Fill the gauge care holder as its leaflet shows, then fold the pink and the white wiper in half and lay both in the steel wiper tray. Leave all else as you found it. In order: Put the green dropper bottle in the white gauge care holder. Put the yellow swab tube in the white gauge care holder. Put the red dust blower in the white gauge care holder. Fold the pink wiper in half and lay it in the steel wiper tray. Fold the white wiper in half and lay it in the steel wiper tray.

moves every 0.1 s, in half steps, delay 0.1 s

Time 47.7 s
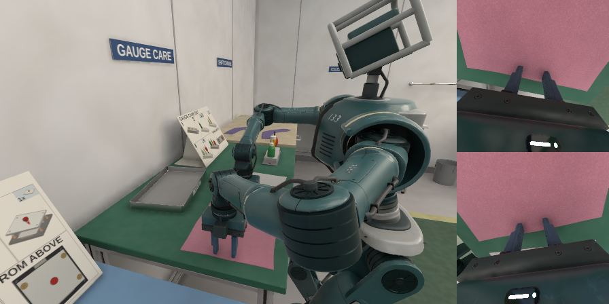C520 R511619426500600500404500528040e537545494 L496619372500600500596500473040e525544305

L498508501
R500506500 L496508500500500500508
hold
hold
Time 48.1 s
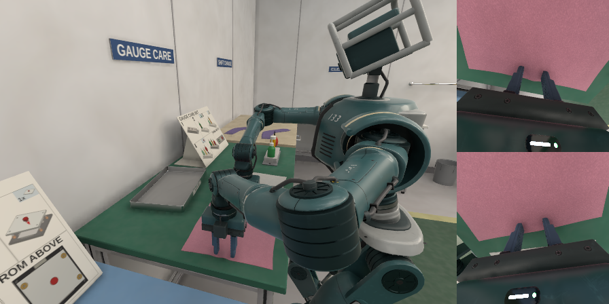C520 R511619426500600500404500528040e537545494 L495619372500600500596500473039e524544305

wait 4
L504508498499500498500
R500504500500500500492 L504506498499500498492
hold
L502508499501500497492
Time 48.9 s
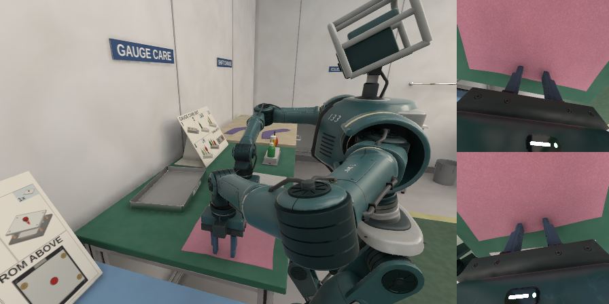C520 R511619426500600500404500528038e538545494 L495619372500600499596499473036e524544306

R500506500499500498492 L501508497501500497492
hold
R500506500500500500492 L501506497500500500492
hold
